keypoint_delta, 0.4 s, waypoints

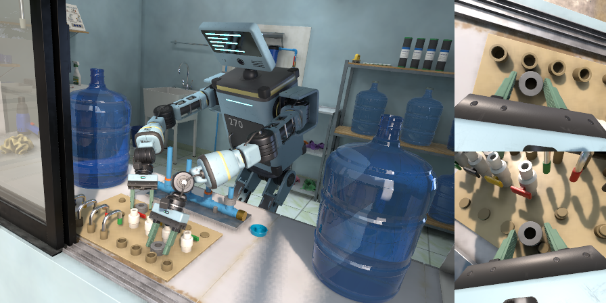R -269 580 1097, 11 75 -65, -99 0 -17, 56. L -155 580 849, -25 87 -43, -88 -1 48, 55. Base. Camera 608, 3 29 96, 100 -10 0

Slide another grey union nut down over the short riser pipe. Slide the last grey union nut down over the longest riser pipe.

R500500500461500493540500507 L499500501537501478467499517
